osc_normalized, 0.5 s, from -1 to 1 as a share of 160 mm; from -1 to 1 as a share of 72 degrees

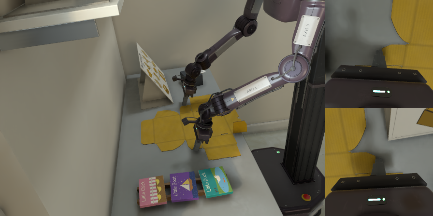R 518 -184 15, 31 0 -95, 1 -100 1, 0. L 514 209 15, 31 1 -95, 1 -100 0, 0. Base. Camera 616 1132 850, 2 -84 -54, -99 6 -13

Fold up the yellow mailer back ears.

[-0.005, 0.071, 0.234, 0.000, 0.000, 0.000, 0.99, 0.001, -0.068, 0.228, 0.000, 0.000, 0.000, 1.00, 0.000, 0.000, 0.000]
